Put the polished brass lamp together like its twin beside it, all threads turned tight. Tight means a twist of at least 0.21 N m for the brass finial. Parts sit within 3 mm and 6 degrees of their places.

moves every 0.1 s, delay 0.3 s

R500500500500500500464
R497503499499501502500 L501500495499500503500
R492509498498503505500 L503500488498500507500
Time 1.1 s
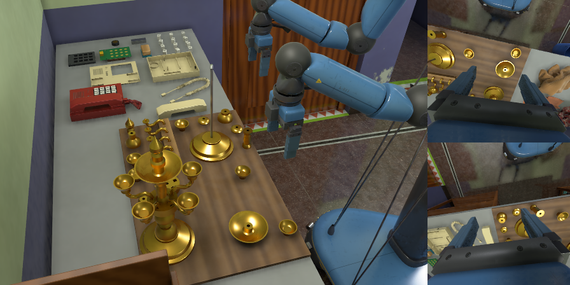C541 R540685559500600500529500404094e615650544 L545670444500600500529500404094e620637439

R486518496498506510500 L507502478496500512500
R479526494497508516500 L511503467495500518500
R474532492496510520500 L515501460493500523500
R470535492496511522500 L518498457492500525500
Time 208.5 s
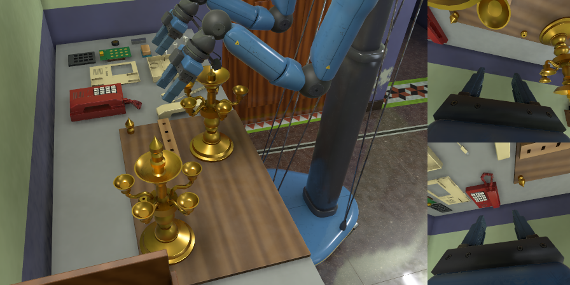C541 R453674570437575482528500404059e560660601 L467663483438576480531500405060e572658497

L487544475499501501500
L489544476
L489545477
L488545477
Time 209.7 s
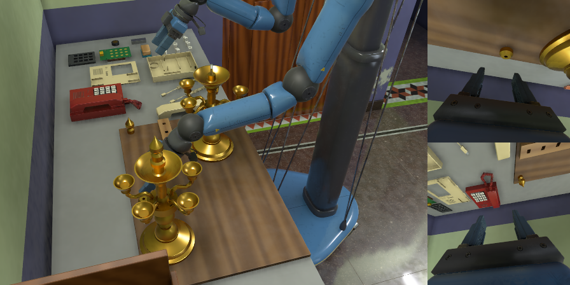C541 R453674570437575482528500404059e560660601 L451718453437575482527500404060e562655488

hold
L501500501
hold
L500503500
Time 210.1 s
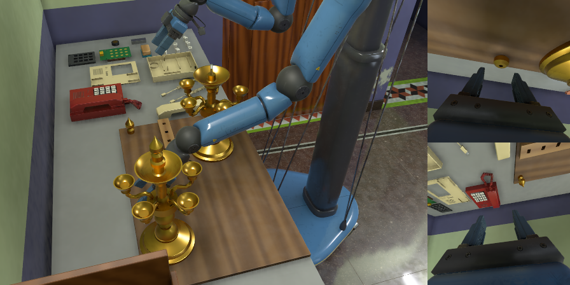C541 R452674570437575482528500404059e560660601 L449726449437575482527500404060e557653485

L500508500
L500512500
L500513500
L500510500500500500460
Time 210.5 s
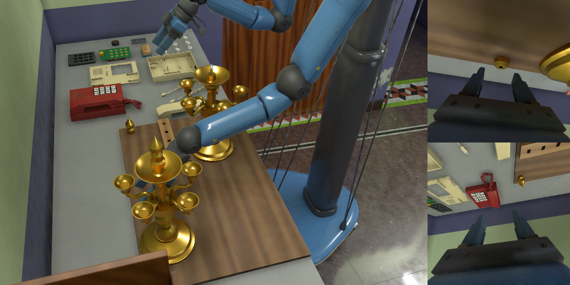C541 R453674570437575482528500404059e560660601 L449726450437575482527500404060e557653485

L500506500500500500460
L500503500500500500460
hold
L500500500500500500460
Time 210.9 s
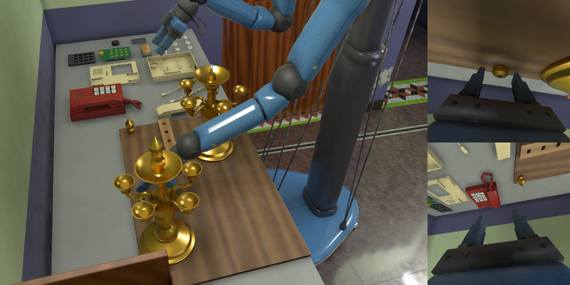C541 R452674570437575482528500404059e560660601 L449731450437575482527500404060e554651484

L500500500500500500466
hold
hold
hold
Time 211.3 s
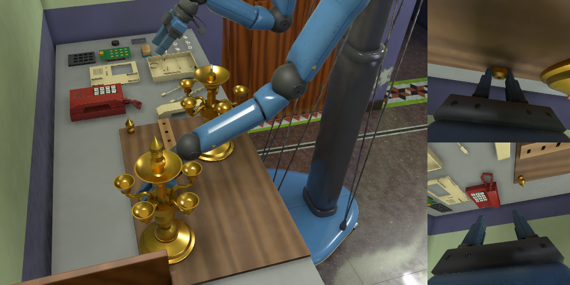C541 R453674570437575482528500404059e560660601 L449732449437575482527500404032e553651484

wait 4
L501491500
L502480501
L506467503500499500500
L511457506500498500500
L516452509500497500500
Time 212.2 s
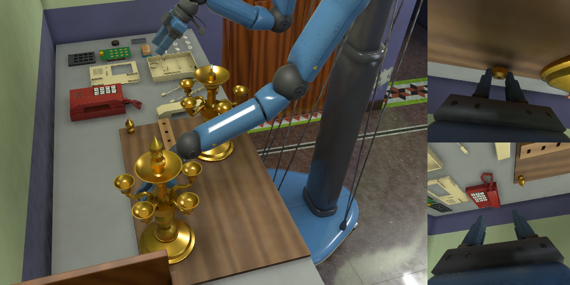C541 R452674570437575482528500404059e560660601 L449730450437576482527500404032e554651484

L519451510500496500500
L521452513500496500500
L521454516500497500500
L522456519500497500500
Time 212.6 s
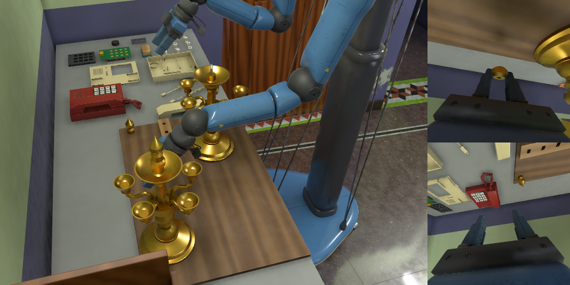C541 R453674570437575482528500404059e560660601 L455711453438576480530500405032e565656489

L522457522
L523459526500498501500
L523461529
L522462531500499500500
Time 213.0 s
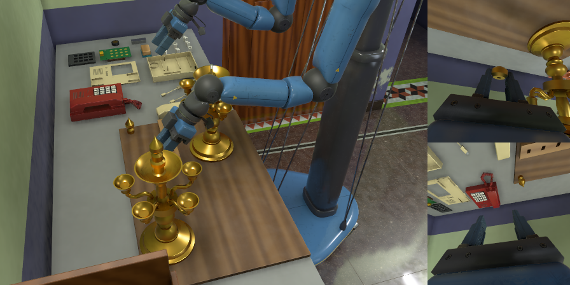C541 R452674570437575482528500404059e560660601 L465691460439576477535500406032e576659493

L521463533
L522465534
L522467535
L522468536500499500500
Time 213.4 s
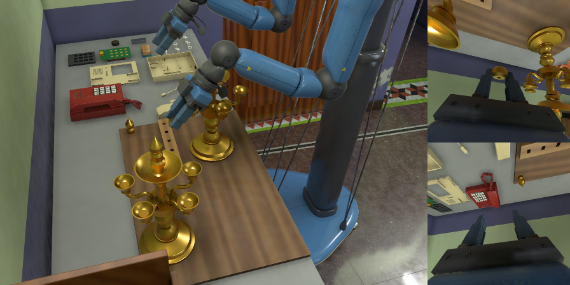C541 R453674570437575482528500404059e560660601 L475674473439575476537500407032e583660496

L523468537
L523470539500498499500
L523473540500498499500
L522479539500497500500
